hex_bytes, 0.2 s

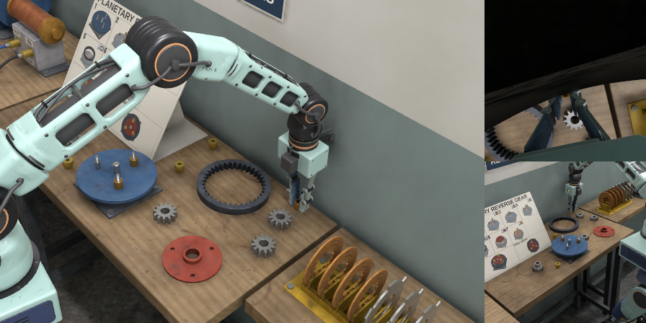R 197 905 965, 9 99 8, 67 0 -74, 19. Base. Camera 934, 5 64 77, 100 -7 0

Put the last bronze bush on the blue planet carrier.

815800721800800800ED7800800800
